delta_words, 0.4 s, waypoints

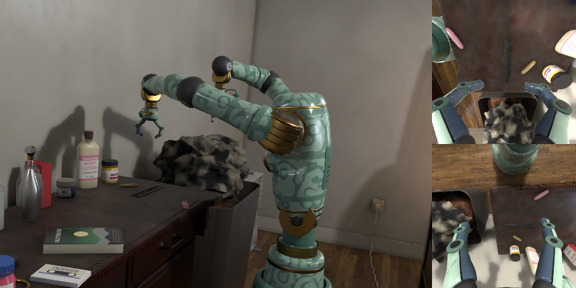R 22 191 1692, 0 100 0, -33 0 -94, 83, tips 0 -50 96, 0 49 97. L -194 266 1633, 0 100 0, -92 0 39, 45, tips 0 28 85, 0 -27 85. Camera 457, 1 16 99, 100 -9 0

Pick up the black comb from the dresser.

R left 1 down 79 tipaway 0 L left 1 down 81 open 1t500500500i500499500
